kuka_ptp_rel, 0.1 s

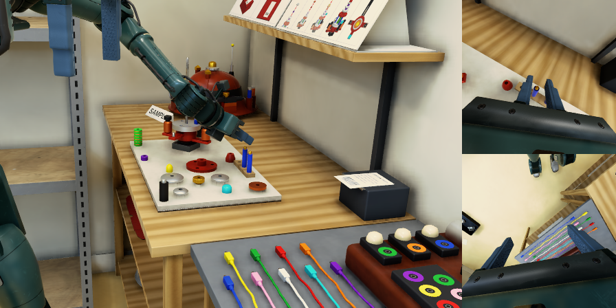R joints 116 46 -93 114 -67 97 -111, 381 -169 1176, 0 0 -100, 0 100 0, 110. L joints 33 76 -72 95 3 -58 -66, 445 576 867, 54 62 -57, 76 -65 0, 25. Torso joints 467. Base. Camera 659 -739 1273, -18 93 -32, 98 20 4

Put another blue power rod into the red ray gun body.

L: PTP_REL {A1 -0.41, A2 -0.84, A3 -0.15, A4 -1.11, A5 -0.70, A6 0.37, A7 0.58}
